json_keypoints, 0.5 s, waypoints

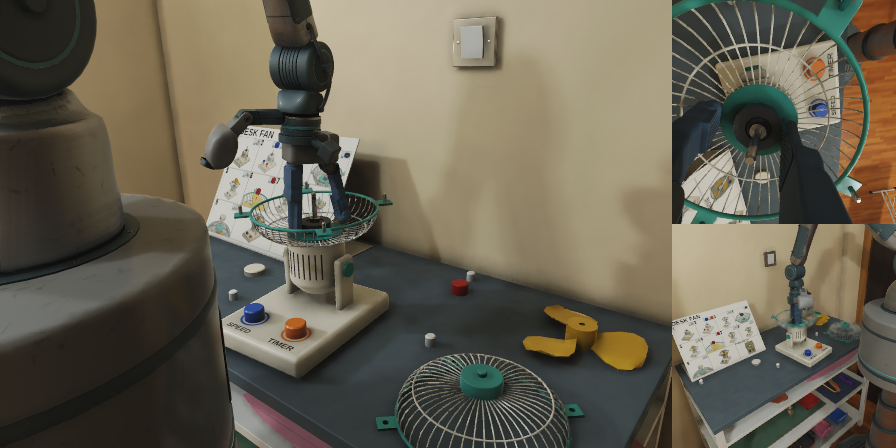R 431 242 184, -8 2 -100, -98 19 9, 70. Base. Camera 12 -460 464, 54 77 -33, 81 -59 -4
{"arm": {"points": [441.1, 239.4, 303.7, 475.1, 233.4, 180.3, 387.2, 250.1, 188.0]}, "base": [0.0, 0.0, 0.000]}

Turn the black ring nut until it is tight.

{"arm": {"points": [449.3, 220.3, 302.9, 468.9, 248.8, 179.6, 415.6, 177.0, 187.2]}}
